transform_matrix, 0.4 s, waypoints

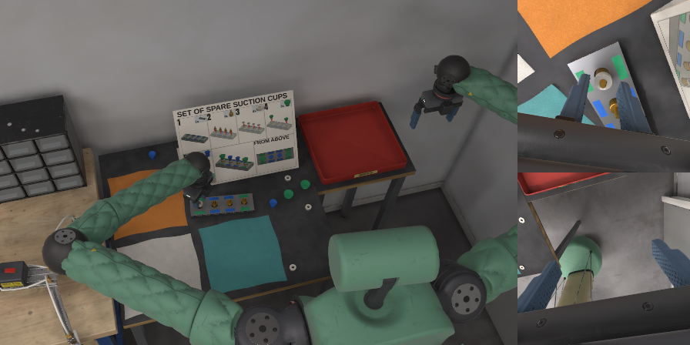R 600 -434 1269, 0 0 -100, 0 -100 0, 110. L 713 272 908, 1 0 -100, 71 -70 0, 34. Base. Camera -329 409 2602, 54 -18 -82, -26 -96 4
right matrix: 1.000 0.000 -0.002 0.600 0.000 -1.000 0.001 -0.434 -0.002 -0.001 -1.000 1.269; gripper: 0.110
left matrix: 0.704 0.711 0.005 0.713 0.711 -0.704 -0.002 0.272 0.002 0.005 -1.000 0.908; gripper: 0.034
base: 0.000 0.000 0.000

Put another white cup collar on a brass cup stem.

right matrix: 1.000 0.000 -0.003 0.600 0.000 -1.000 0.002 -0.433 -0.003 -0.002 -1.000 1.269
left matrix: 0.766 0.643 0.004 0.719 0.643 -0.766 -0.001 0.229 0.003 0.004 -1.000 0.927
